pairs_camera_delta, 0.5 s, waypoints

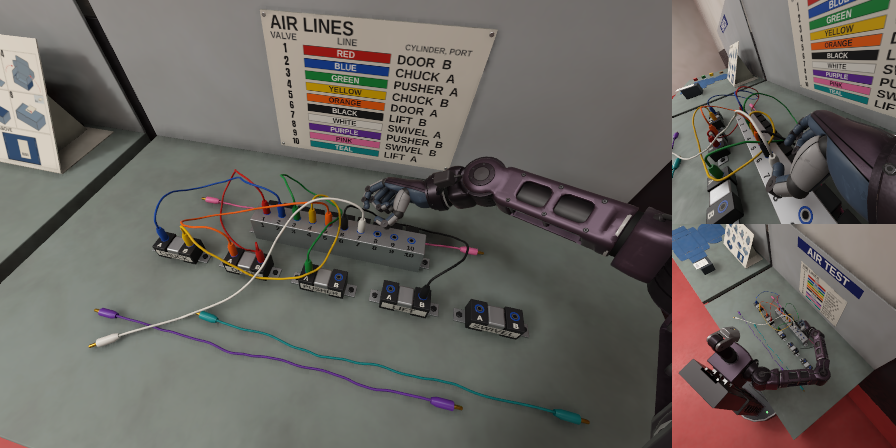R 61 -14 579, -70 67 23, -43 -66 62, 15, tips 14 20 90, 14 59 91, 5 37 62, -8 34 55, -19 33 49. Base. Head 0 50. Camera 532, 0 -64 -77

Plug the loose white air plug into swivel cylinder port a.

position x=-7 y=-62 z=-78 rotation rx=+5.7 ry=+5.3 rz=-7.1 grip=+1 thumb thumb_x=+0 thumb_y=-1 thumb_z=+0 middle middle_x=+0 middle_y=+0 middle_z=+0 ring ring_x=+0 ring_y=+0 ring_z=+0 little little_x=+1 little_y=-1 little_z=+1 | base forward=+0 left=+0 turn_left=+0.0 | head pan=+0.1 tilt=+0.1
